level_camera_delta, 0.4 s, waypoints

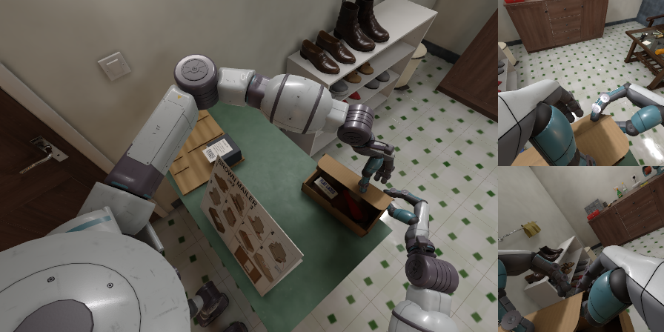R 400 753 308, -47 40 78, 85 -2 52, 4, tips 17 46 152, 30 64 150, 6 77 154. L 354 719 341, 0 87 -50, -82 -29 -50, 75, tips 20 -10 153, 30 -105 154, 6 -105 154. Base. Camera 1735, -6 86 51, 100 7 0

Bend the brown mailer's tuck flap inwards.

R500500500499501501496t516520493i499496498m500486493 L504497502500500500495t502494500i500499500m500500500 B500500500
